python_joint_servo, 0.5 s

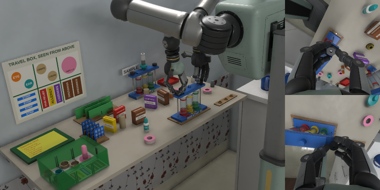R joints 111 16 -121 125 -63 3 -91, 387 -83 1066, 2 -6 -100, 26 -96 7, 21, tips 0 -16 144, 23 12 144, 0 23 147, -23 12 144. L joints 107 24 -118 123 -62 5 35, 391 82 1065, -6 -4 -100, 87 49 -7, 21, tips 0 16 143, 23 -13 144, 0 -23 147, -23 -12 144. Torso joints 900. Base. Camera -643 1193 1759, 68 -59 -42, -68 -73 -6
right.servo_j([1.932, 0.284, -2.107, 2.186, -1.094, 0.044, -1.587])
right.gripper.move(0.021)
right.move_thumb(0.000, -0.016, 0.144)
right.move_index(0.023, 0.012, 0.144)
right.move_middle(0.000, 0.023, 0.147)
right.move_ring(-0.023, 0.012, 0.144)
left.servo_j([1.864, 0.416, -2.054, 2.149, -1.078, 0.088, 0.619])
left.gripper.move(0.021)
left.move_thumb(0.000, 0.016, 0.143)
left.move_index(0.023, -0.013, 0.144)
left.move_middle(0.000, -0.023, 0.147)
left.move_ring(-0.023, -0.012, 0.144)
torso.move(0.900)
base.move(0.000, 0.000, 0.000)

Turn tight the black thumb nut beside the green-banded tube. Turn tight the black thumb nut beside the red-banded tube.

right.servo_j([1.858, 0.356, -2.030, 2.130, -1.164, 0.102, -0.526])
right.gripper.move(0.006)
right.move_thumb(0.000, -0.006, 0.139)
right.move_index(0.023, 0.011, 0.144)
right.move_middle(0.000, 0.010, 0.143)
right.move_ring(-0.023, 0.011, 0.144)
left.servo_j([1.957, 0.283, -2.148, 2.125, -1.017, 0.150, -0.461])
left.gripper.move(0.006)
left.move_thumb(0.000, 0.006, 0.140)
left.move_index(0.023, -0.011, 0.144)
left.move_middle(0.000, -0.008, 0.143)
left.move_ring(-0.023, -0.010, 0.144)
